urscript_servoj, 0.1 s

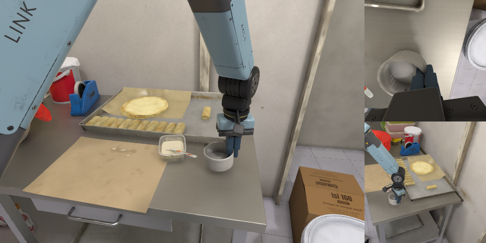R joints 85 36 10 108 -10 37 -37, 300 -604 59, 0 0 -100, -52 -85 0, 7. Camera -57 -202 471, 73 -47 -50, -56 -83 -4
servoj([1.4762, 0.6217, 0.1748, 1.8868, -0.1747, 0.6489, -0.6419])
rq_move(236)

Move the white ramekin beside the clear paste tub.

servoj([1.3984, 0.6413, 0.1713, 1.8429, -0.1660, 0.6721, -0.5794])
rq_move(255)
